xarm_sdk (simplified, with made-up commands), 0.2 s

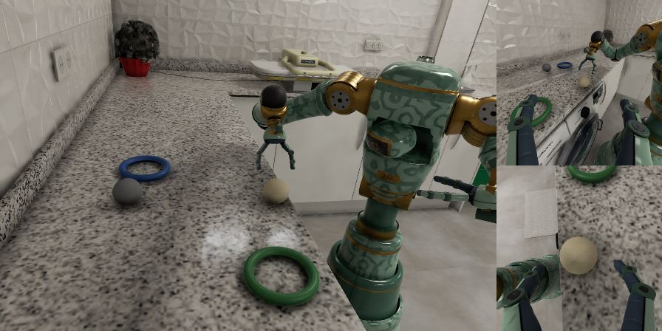R 293 -231 88, 41 38 -83, 67 -74 -1, 74, tips 0 -43 96, 0 42 97. L 378 102 195, -15 -97 -18, -98 16 -7, 83, tips 0 50 96, 0 -49 97. Camera 974 98 448, -77 -46 -44, -55 83 8
right.set_servo_cartesian([292.7, -231.2, 88.0, -179.3, -34.0, 41.6])
right.set_gripper_position(753)
right.move_thumb(0.0, -42.7, 96.2)
right.move_index(0.0, 41.9, 96.7)
left.set_servo_cartesian([378.3, 101.7, 194.9, -157.7, -78.7, -121.3])
left.set_gripper_position(850)
left.move_thumb(0.0, 49.7, 96.4)
left.move_index(0.0, -49.4, 96.7)

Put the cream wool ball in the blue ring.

right.set_servo_cartesian([299.8, -223.9, 66.0, -179.4, -29.9, 44.7])
right.set_gripper_position(755)
right.move_thumb(0.0, -42.4, 96.9)
right.move_index(0.0, 42.6, 96.8)
left.set_servo_cartesian([378.2, 101.6, 194.7, -157.4, -78.7, -121.6])
